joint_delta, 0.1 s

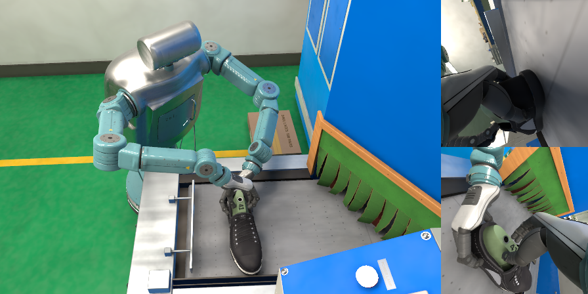R joints 135 38 -118 92 96 -40 -1, 682 -159 116, 18 -13 -97, 63 77 1, 36, tips 16 20 124, 17 72 125, 4 71 125. L joints 96 10 -89 71 123 -23 -122, 660 -147 46, 69 -55 -47, 62 79 -3, 67, tips 15 -7 125, 21 -88 126, 4 -89 125. Torso joints 89. Camera 1135 -699 1135, -49 49 -73, 73 69 -3

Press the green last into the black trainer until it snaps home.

R505495491519478500541501t499501500i503500500m500502500 L499499501499501499499485t503454489i500533494m500517497
